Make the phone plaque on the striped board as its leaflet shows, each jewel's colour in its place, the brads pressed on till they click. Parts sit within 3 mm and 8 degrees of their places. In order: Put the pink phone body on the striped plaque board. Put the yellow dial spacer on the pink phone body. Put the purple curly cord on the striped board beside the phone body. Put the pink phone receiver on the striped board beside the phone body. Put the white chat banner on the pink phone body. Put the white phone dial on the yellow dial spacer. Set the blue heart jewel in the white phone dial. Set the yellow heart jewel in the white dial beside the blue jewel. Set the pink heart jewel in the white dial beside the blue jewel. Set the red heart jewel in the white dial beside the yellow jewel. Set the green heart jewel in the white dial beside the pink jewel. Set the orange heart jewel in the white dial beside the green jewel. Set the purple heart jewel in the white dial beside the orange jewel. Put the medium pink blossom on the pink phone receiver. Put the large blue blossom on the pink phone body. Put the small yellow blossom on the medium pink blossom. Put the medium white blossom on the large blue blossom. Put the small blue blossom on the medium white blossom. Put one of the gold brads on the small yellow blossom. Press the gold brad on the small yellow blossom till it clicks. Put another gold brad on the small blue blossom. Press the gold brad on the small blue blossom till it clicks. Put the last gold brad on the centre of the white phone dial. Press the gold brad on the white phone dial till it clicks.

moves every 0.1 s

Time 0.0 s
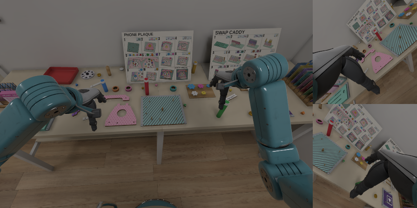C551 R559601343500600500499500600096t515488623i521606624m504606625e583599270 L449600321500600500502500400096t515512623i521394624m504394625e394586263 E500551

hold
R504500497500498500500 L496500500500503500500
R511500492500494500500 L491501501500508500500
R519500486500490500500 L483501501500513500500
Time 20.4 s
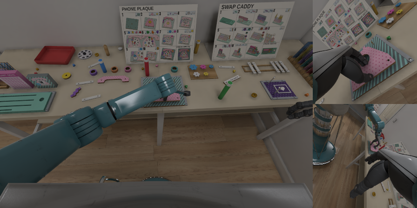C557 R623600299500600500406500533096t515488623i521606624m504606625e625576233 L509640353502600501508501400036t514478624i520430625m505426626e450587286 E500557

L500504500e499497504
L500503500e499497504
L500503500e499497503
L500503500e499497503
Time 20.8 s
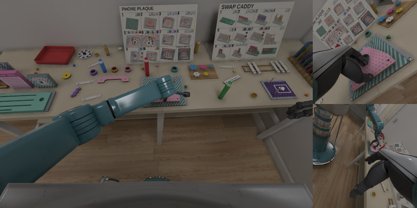C557 R623600299500600500406500533096t515488623i521606624m504606625e625576233 L509641353502600501508501400036t514478624i520430625m505426626e449585287 E500557

L500505500e500497503
L500506500
L500505500
L500504500
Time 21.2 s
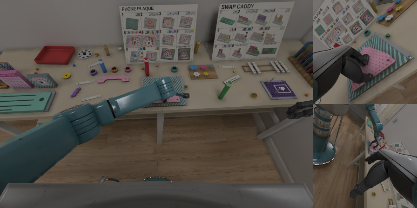C557 R623600299500600500406500533096t515488623i521606624m504606625e625576233 L509644353502600501508501400036t514478624i520430625m505426626e449585288 E500557

L500504500e500498502
Le500497503
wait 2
Lm500509497
Lt502485496i501507498m500506498
L500500500t501497499i501498500m499500499
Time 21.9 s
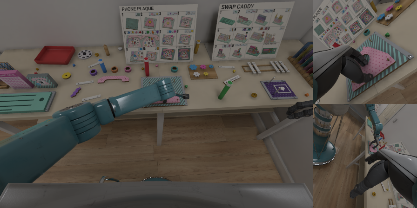C557 R623600299500600500406500533096t515488623i521606624m504606625e625576233 L509644353502600501508501400036t514478624i520430625m505426626e449584288 E500557

Lt501505500i501493500m499496499
Lt501507500i501492500
Lt500508500m500496500
Lt500504500m500499500
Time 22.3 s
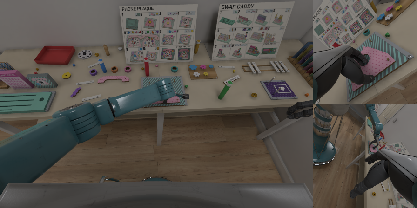C557 R623600299500600500406500533096t515488623i521606624m504606625e625576233 L509644353502600501508501400045t515483624i521423625m504422625e449584288 E500557

hold
hold
L500497500
L500494500
L500490500
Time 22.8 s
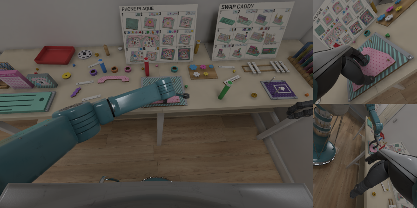C557 R623600299500600500406500533096t515488623i521606624m504606625e625576233 L509643353502600501508501400049t515485624i522421625m504422625e449584289 E500557

L500487500
L500483500
L499480500
L499481500
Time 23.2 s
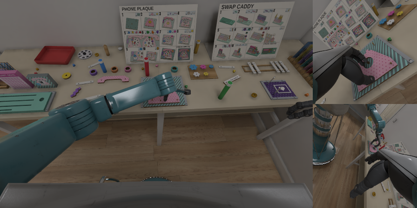C557 R623600299500600500406500533096t515488623i521606624m504606625e625576233 L509636353502600501508501400049t515485624i522421625m504422625e447583290 E500557

L500484500
L501491500
hold
hold
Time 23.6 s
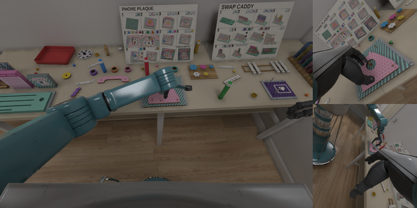C557 R623600299500600500406500533096t515488623i521606624m504606625e625576233 L509632353502600501508501400049t515485624i522421625m504422625e446581291 E500557

hold
Li499499501m500501500
Lt500506501i498492501m500510497
Lt500516501i496486501m501528479
Lt500521500i495479499m502533459
Lt501519498i496481497m502522460
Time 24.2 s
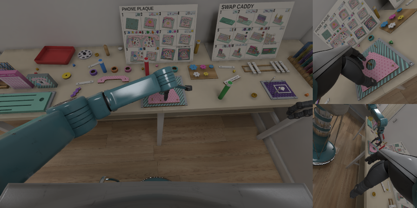C557 R623600299500600500406500533096t515488623i521606624m504606625e625576233 L509632353502600501508501400057t515499625i518406626m505449604e446581291 E500557

Lt500513497m501507472
Lt500507498m501502490
Lm500500494
hold
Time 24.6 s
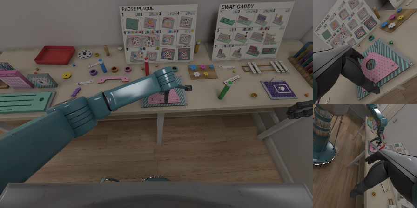C557 R623600299500600500406500533096t515488623i521606624m504606625e625576233 L509632353502600501508501400069t515512623i516399625m506457577e446581291 E500557

hold
hold
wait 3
L490500500500498500500t500493502i499501500
L479500501500497500500t500487502i499506500
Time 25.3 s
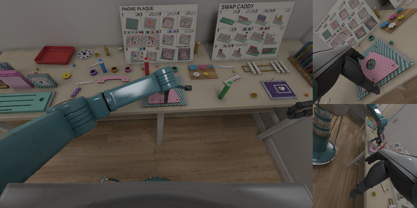C557 R623600299500600500406500533096t515488623i521606624m504606625e625576233 L508632353502600501509501400069t515512623i515400625m506456574e445582291 E500557

L467501502499495500500t500485501i500510500e474502500
L459501503499494500500t500487496e468501499
L450500504500493501500t500490491e462501496
L444500503500492501500t500492489i500506490e458501493
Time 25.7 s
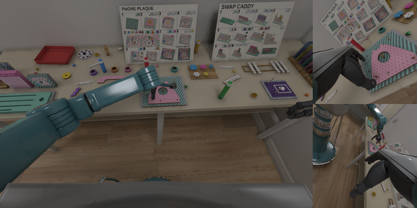C557 R623600299500600500406500533096t515488623i521606624m504606625e625576233 L491632354502600501517500402045t515493621i515410626m506456574e432583290 E500557

L440500503500492500500t500498495i500508488
L439501504500492500500t500497494i500504492
L440501504499492501500i500501495
L440500503499492501500t500495496i500501502m500500499e464493487
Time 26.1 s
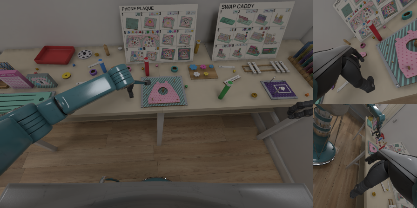C557 R623599299500600500406500533096t515488623i521606624m504606625e625575233 L465632355501600501529500404037t516488612i515417615m506456574e414582285 E500557

L440500503500491500500t500499499i500501497m500501500e464491486
L440501504500491500500i500501497e467491486
L441501504500492500500e470491486
L441500503500492501500
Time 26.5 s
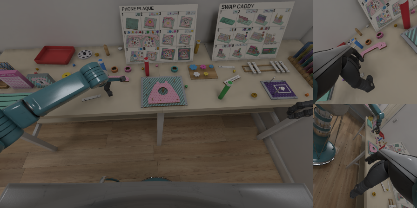C557 R623599299500600500406500533096t515488623i521606624m504606625e625576233 L440632356501600501541500409034t516487611i516419612m506457574e400578278 E500557

L447500503500493501500m500499500
L454500503499494500500
L464500502499495500500
L474500501500496501500
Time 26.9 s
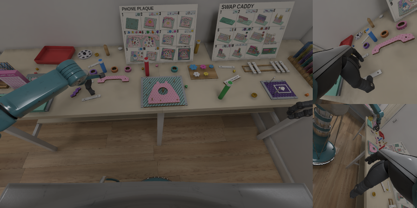C557 R623599299500600500406500533096t515488623i521606624m504606625e625576233 L420632357501600500549500413035t515487611i515419612m506456574e392575273 E500557

L487500500
L495500500500499500500
L500501500
hold
